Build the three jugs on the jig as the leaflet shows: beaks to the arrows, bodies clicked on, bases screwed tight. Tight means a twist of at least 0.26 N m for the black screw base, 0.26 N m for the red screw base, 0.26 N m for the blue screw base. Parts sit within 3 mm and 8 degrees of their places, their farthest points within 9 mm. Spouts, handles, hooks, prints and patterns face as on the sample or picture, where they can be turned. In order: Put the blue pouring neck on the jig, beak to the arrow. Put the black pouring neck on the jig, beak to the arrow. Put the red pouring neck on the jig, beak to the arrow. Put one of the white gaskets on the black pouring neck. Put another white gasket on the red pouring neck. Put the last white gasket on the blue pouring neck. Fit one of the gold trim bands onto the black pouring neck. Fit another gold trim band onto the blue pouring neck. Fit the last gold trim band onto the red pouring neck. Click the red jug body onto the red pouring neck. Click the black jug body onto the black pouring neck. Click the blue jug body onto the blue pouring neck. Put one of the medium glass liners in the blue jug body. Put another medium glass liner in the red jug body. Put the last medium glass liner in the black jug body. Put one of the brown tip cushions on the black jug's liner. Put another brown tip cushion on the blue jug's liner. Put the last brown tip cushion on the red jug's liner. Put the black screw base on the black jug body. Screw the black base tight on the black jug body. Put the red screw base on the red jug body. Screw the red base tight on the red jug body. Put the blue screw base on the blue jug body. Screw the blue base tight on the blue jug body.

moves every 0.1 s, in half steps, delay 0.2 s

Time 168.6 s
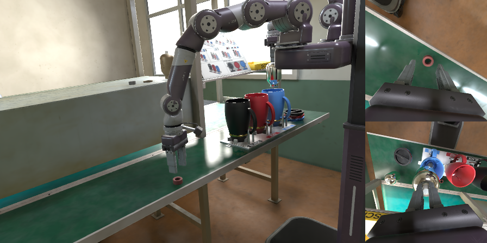C515 R618524602500600501451501413018e647410572 L485598459500600500450500413054e518480467

R500592497
R503580500
R504560498
R502540497500500500500
R501518498
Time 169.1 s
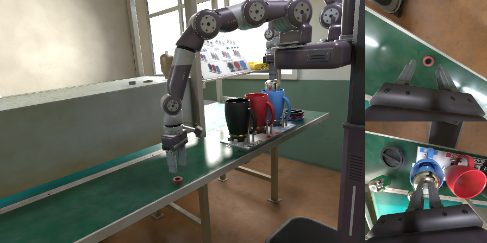C515 R616547599500600500451500413018e634423581 L485598459500600500450500413054e518480467

R503504500
hold
hold
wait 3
R502520497
R502542497
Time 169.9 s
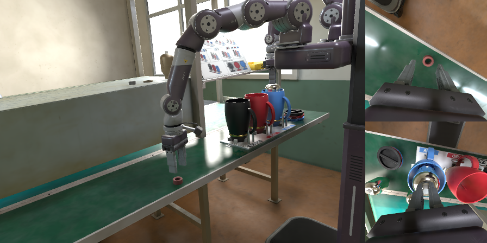C515 R616551599500600500451500413018e632428584 L485598459500600500450500413054e518480467

R502546497
R504538498
R504530498
R504524498
R503520500
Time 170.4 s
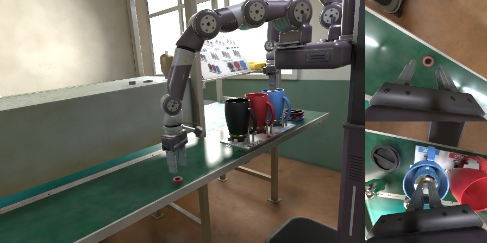C515 R616561599500600500451500413018e628435587 L485598459500600500450500413054e518480467

R503518500
R503510500
hold
hold
hold
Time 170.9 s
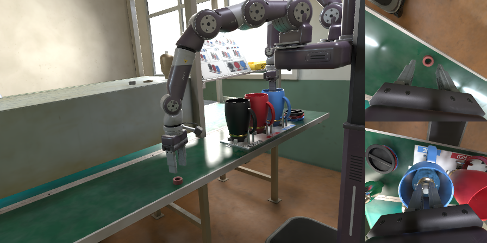C515 R616566598500600500451500413018e626441589 L485598459500600500450500413054e518480467

R503502500500500500518
hold
hold
hold
R503488500
R503468500
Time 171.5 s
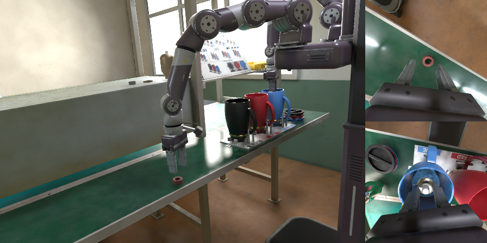C515 R616567598500600500451500413036e625441589 L485598459500600500450500413054e518480467

R504448505
R509434514
R520440537
R531460566
R541482588
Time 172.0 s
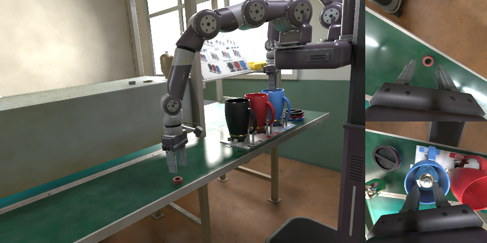C515 R617555601500600500451500413036e632430587 L485599459500600500450500413054e518480467

R545496601
R546506602501500498503
R547514600
R547520600
R547526600
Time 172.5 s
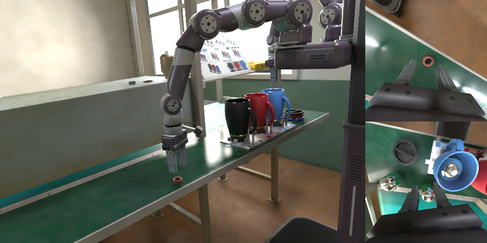C515 R627552625500600500451500413039e643433600 L485598459500600500450500413054e518480467

R547530598
R547530598
R543532590
R537536578502502501500
R527538555
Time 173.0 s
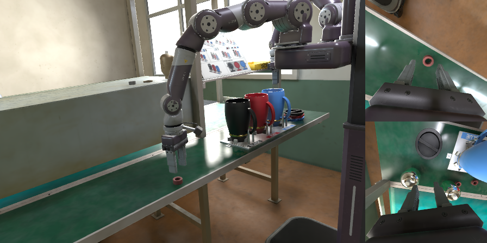C515 R639559651500600500451500413039e651447614 L485598459500600500450500413054e518480467

R516536532
R508526513
hold
R503502500
hold
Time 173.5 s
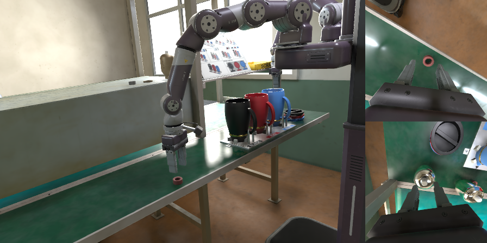C515 R644568661500600500450499413039e653457618 L485598459500600500450500413054e518480467

hold
hold
R502518504
R504536505
R504540505
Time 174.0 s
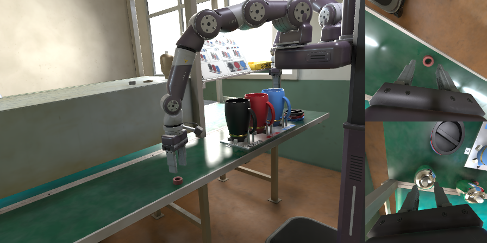C515 R644568661500600500450500413039e653457618 L485598459500600500450500413054e518480467

R503534502
R503528500
R501520498
R501510498
hold
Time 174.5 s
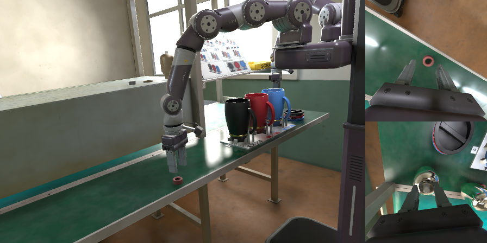C515 R644578662500600500450500413039e653465620 L485598459500600500450500413054e518480467

hold
R503498500500500500475
hold
R501500498
R501500498
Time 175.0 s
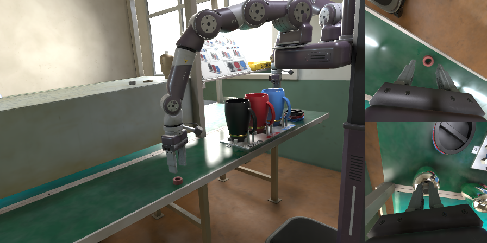C515 R644578662500600500450500413017e653466621 L485598459500600500450500413054e518480467

R501500498500500500495
hold
hold
hold
R503488500
R501472498
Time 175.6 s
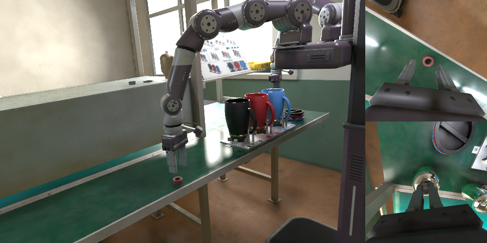C515 R644578662500600501450501413018e653466620 L485598459500600500450500413054e518480467

R494446488
R483424470
R474412455
R468410446
R463410442
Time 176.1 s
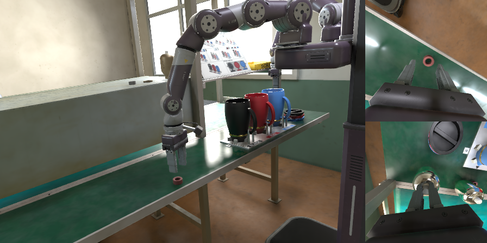C515 R641567658500600501450501413018e652456618 L485598459500600500450500413054e518480467

R464412441
R466412442
R466414442
R466412442
R464412441
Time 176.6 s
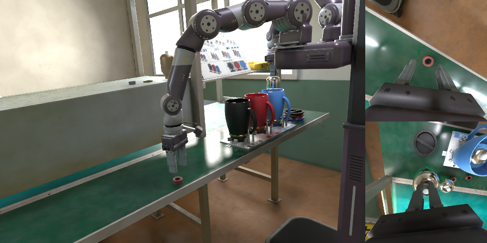C515 R630541641500600501450501413018e647430601 L485598459500600500450500413054e518480467

R462416437
R459424434
R455440426
R449460417
R444478411
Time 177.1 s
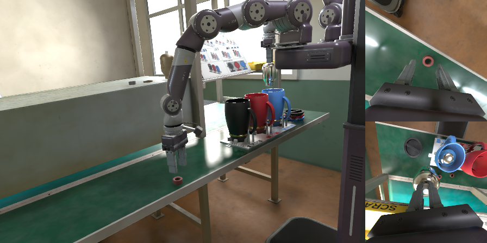C515 R620523626500600501450501413018e646417586 L485598459500600500450500413054e518480467

R444490408
R444496408
R444496408
R444496408
R442498407
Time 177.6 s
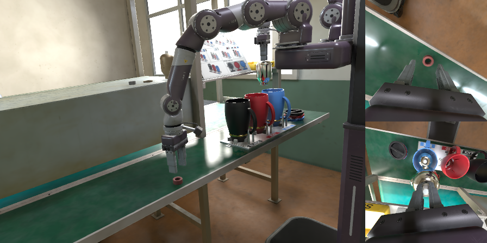C515 R605519602500600501450501413018e641411572 L485598459500600500450500413054e518480467

R444500408
R447506413
R460530430
R472556451
R486582475500500500500
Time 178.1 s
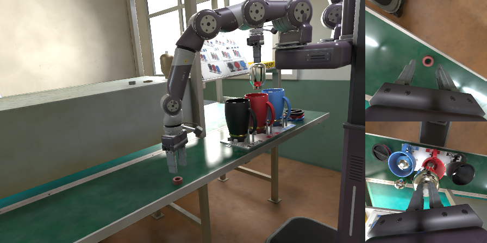C515 R589522577500600500450500413018e632413561 L485598459500600500450500413054e518480467

R497596490
R504592498
R504578501
R503556500
R504536498
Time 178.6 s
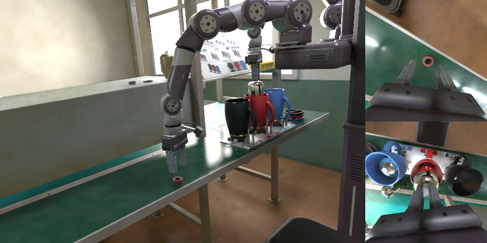C515 R587544574500600500450500413018e620424563 L485598459500600500450500413054e518480467

R504516498
hold
hold
hold
hold
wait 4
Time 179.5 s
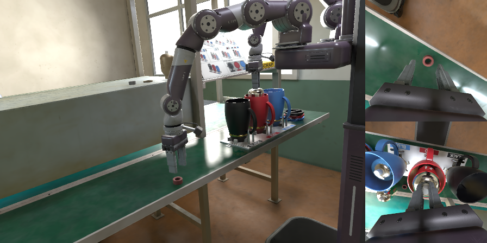C515 R587551574500600500450500413018e615431564 L485598459500600500450500413054e518480467

R504496501
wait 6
R504520498
R505544496
R505548496
R504536498
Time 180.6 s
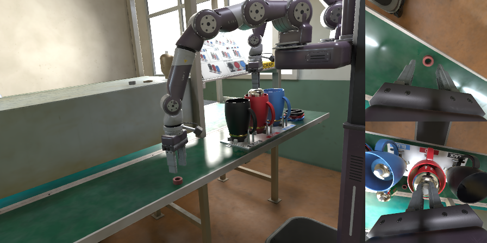C515 R587554574500600500450500413018e613434565 L485598459500600500450500413054e518480467

R504528501
R506524499
R503520500
R503518500
hold
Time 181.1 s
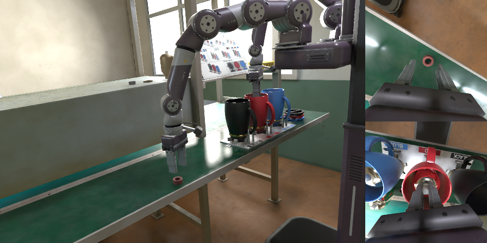C515 R587564573500600500450500413018e609441566 L485598459500600500450500413054e518480467

R503500500
hold
hold
hold
hold
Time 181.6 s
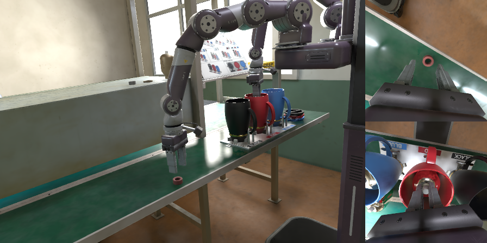C515 R587566573500600500450500413018e608443567 L485598459500600500450500413054e518480467

hold
hold
R503500500499500502518
hold
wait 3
R503484500
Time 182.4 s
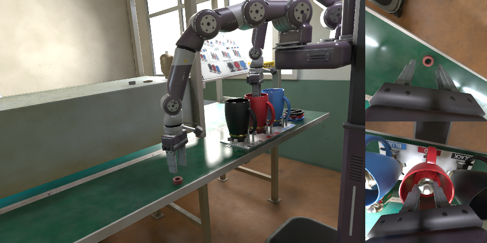C515 R587566573500600500450500413036e608443567 L485598459500600500450500413054e518480467

R503464500
R504446508
R507436518500502500500
R512444541502506501500
R516464569505512504500
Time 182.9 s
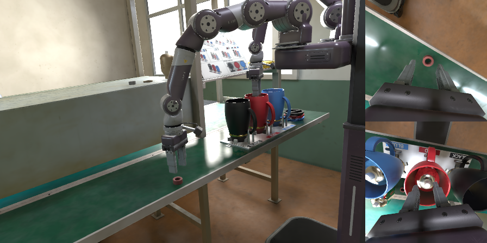C515 R587558574499600500450500414036e611437566 L485599459500600500450500413054e518480467

R520482590506514505500
R523494600506516505503
R523502602506516505500
R525504604506518505500
R523512602508518506500
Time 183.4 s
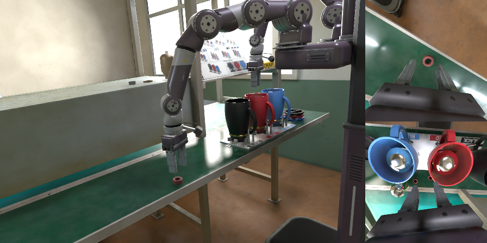C515 R592551595496600504440501420039e620431576 L485598459500600500450500413054e518480467

R526522599507516508500
R525532596505516506500
R524538595505516506500
R521542583506514505500
R517544565506510505500
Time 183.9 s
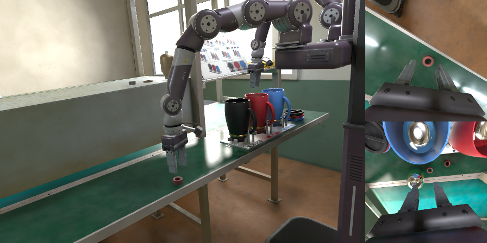C515 R598558624491599510428500431039e626440594 L485598459500600500450500413054e518480467

R510540543505506504500
R506534522503504502500
R504520508
R503508502
hold
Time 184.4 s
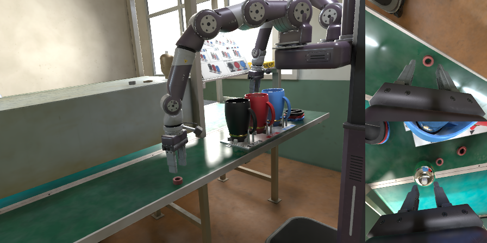C515 R600567635489599513424500435039e627450601 L485598459500600500450500413054e518480467

R503500500
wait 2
R502518507
R502536511
R501538508
R500532503
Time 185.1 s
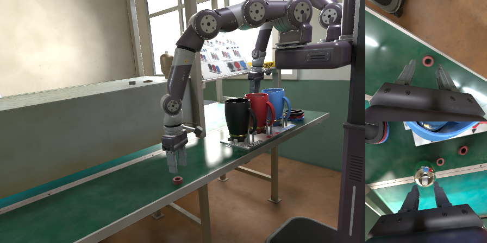C515 R600570636489599513424500435039e626454603 L485598459500600500450500413054e518480467

R503526500
R504520498
R503510500
hold
hold
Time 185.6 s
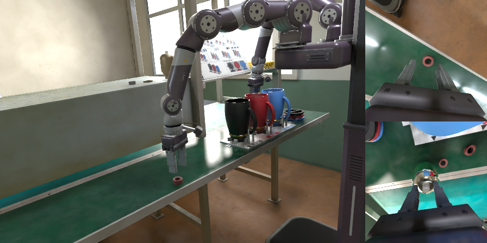C515 R600578637489599513424500435039e625459604 L485598459500600500450500413054e518480467

R503498500500500500475
hold
hold
hold
hold
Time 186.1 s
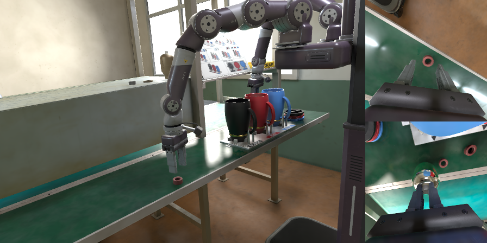C515 R600578636489599513424500435018e625460604 L485598459500600500450500413054e518480467

R503500500499500502495
hold
R503500500500500500500
hold
hold
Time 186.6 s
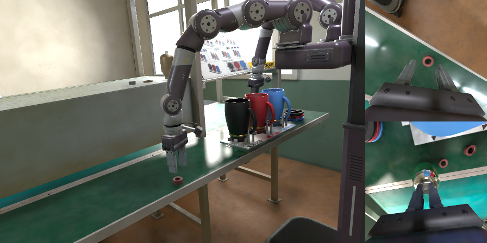C515 R600578636489598513424500435018e625460604 L485598459500600500450500413054e518480467

R503488500
R501472498
R497442490
R494418475
R486406459
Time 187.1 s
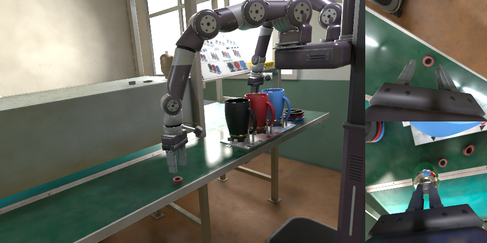C515 R600575636489599513424500435018e626457603 L485598459500600500450500413054e518480467

R478406446
R474410441
R473412440
R470412440
R470410440
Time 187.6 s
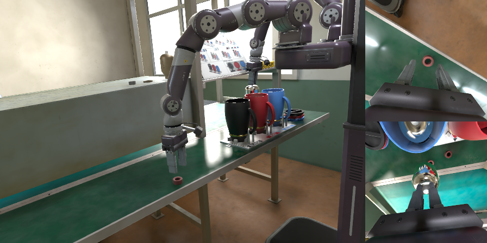C515 R594551623489598513424500435018e626437592 L485598459500600500450500413054e518480467

R471410438
R469412437
R467420430
R463432422
R457454413
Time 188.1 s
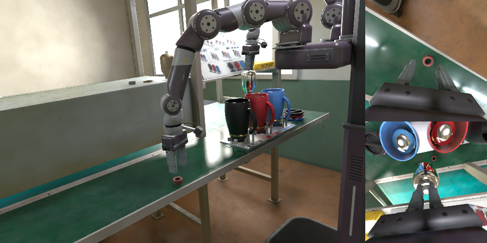C515 R586528606489599513424500435018e629420575 L485598459500600500450500413054e518480467

R453476405
R453488402
R454492401
R455496399
R454496401
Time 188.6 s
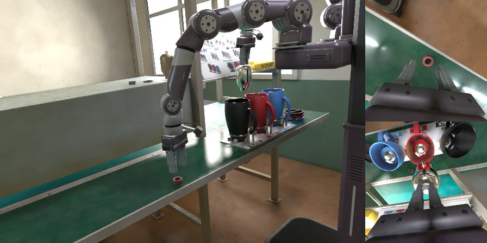C515 R573521582489599513424500435018e628415561 L485598459500600500450500413054e518480467

R454498401
R456500402
R462520414
R470542433
R483572462
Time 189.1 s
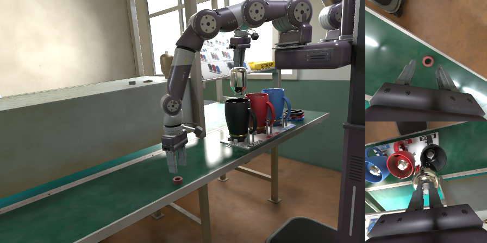C515 R561521556489599513424500435018e620419549 L485598459500600500450500413054e518480467

R495592486
R502592497500500500500
R504578498
R504558498
R504538498
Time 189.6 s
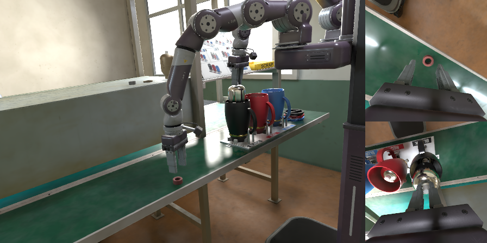C515 R557543549489599513424500435018e609431544 L485598459500600500450500413054e518480467

R503516500
hold
hold
hold
hold
hold
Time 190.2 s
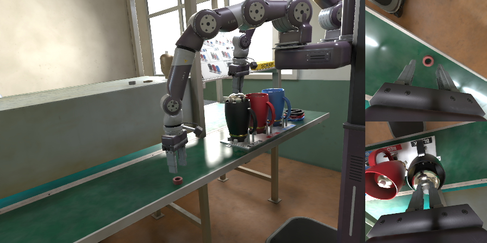C515 R557550549489599513424500435018e605438544 L485598459500600500450500413054e518480467

hold
R502520497
R502542494502500501500
R502546494
R502536497
R503528500
R504522501
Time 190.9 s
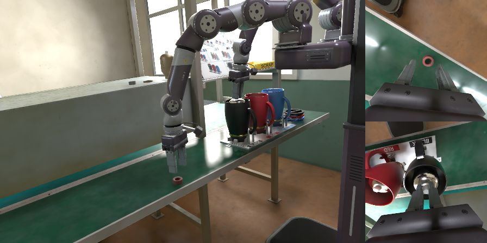C515 R557558548489598514424500435018e603444543 L485598459500600500450500413054e518480467

R504520501
R506518499
R503508500
R503500500
hold
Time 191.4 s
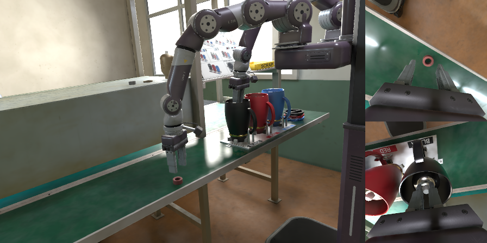C515 R557566548489598513424500435018e600450543 L485598459500600500450500413054e518480467

hold
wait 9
R503500500500500500518
hold
hold
hold
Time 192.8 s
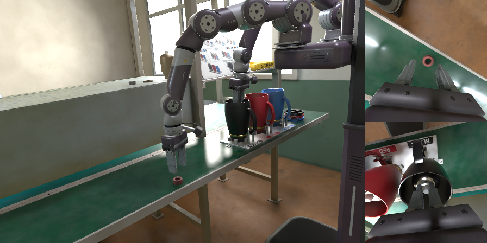C515 R557566548489598513424500435021e600450543 L485598459500600500450500413054e518480467

R503492500 L501504498
R503474500 L498520496
R505454504 L498536493
R508438513500502500500 L499538494
R517436530498504499503 L501532496
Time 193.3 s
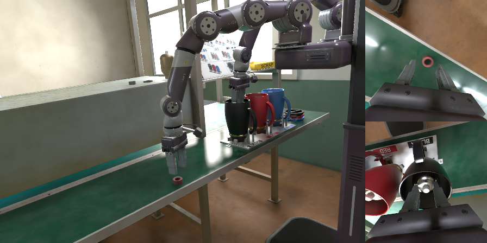C515 R557564548489598513424500435036e601448543 L484601458500600500450500413054e518483467

R529454559497508498500 L501524498
R538474583496512499500 L503518500
R541490596496514499500
R545498601495514496503 L502500501499500502476
R545500601495514496500
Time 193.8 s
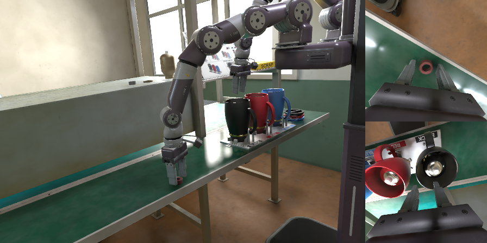C515 R562551560490599512420499440039e607437551 L484609457500600500450500413054e520493467

R545502601497514498500
R543512600498514496500
R542528594498514496504 L503496500500500500497
R540546587498512496500
R539560582498512499500
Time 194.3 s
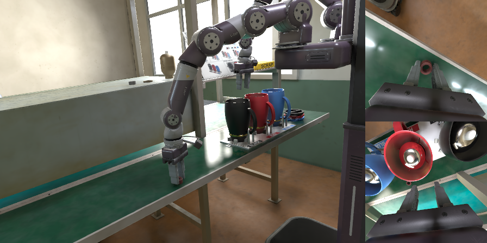C515 R573552587493599508413498451042e611436569 L484610458500600500450500413031e520493467

R537570578498512499500 L501498498
R535574574498510499504
R532576571500510497500
R529576564500510497500
R522574547
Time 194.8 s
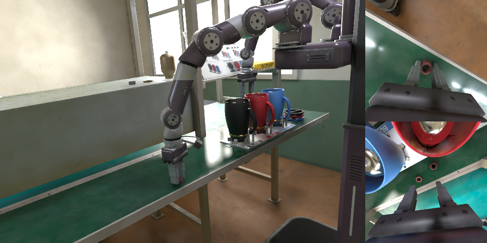C515 R583570611497600505408499461050e612454590 L483610457500600500450500413030e520493467

R514568531500504500500
R508554516
R504536505502500501503
hold
hold
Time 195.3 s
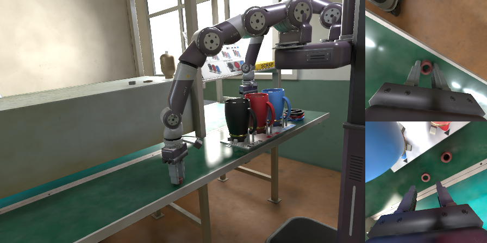C515 R587588620498600504406500466050e613470596 L484610457500600500450500413030e520493467

R503500500
hold
hold
hold
L503486500
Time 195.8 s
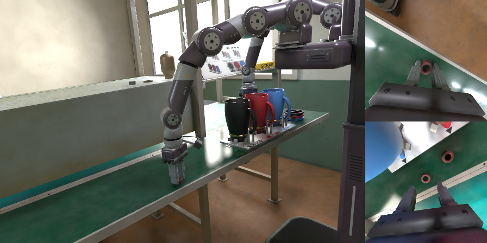C515 R587589620498600505406500465053e613470596 L484610457500600500450500413030e520493467

L505472504
L514454518
L530444537
R503498500 L545442556
L555444571
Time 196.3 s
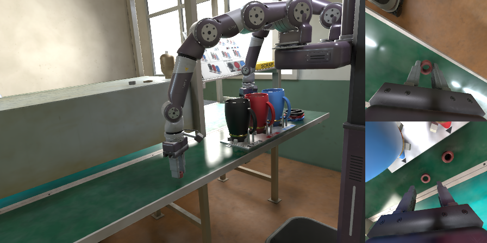C515 R587589620498600505406500465053e613470596 L485603460500600500450499413030e518486467

L560446577
L560448580
L561448578
L561448578
L560448577
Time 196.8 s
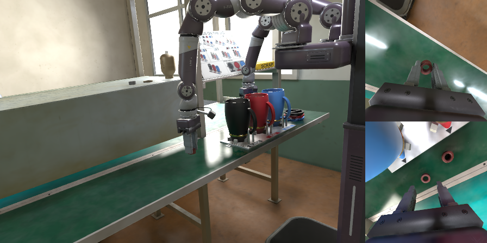C515 R587589620498600505406500465053e613470596 L501588481499600499450499413030e518462482

L560448577
L560448577
L563450577
L563450577
L560450577
